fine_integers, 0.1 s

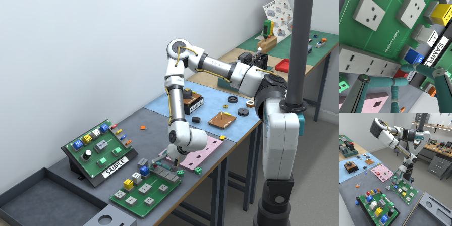R 480 -158 48, 57 -33 -76, 66 -37 65, 29, tips 0 21 186, 20 7 200, -18 9 201. Base. Camera 257 1153 1118, 11 -85 -52, -99 -11 -2
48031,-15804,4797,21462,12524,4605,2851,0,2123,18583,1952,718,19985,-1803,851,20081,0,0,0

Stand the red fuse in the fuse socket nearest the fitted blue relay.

48034,-15786,4661,21488,12549,4598,1542,0,1723,18833,1452,1366,19888,-1702,1250,19784,2,-3,1
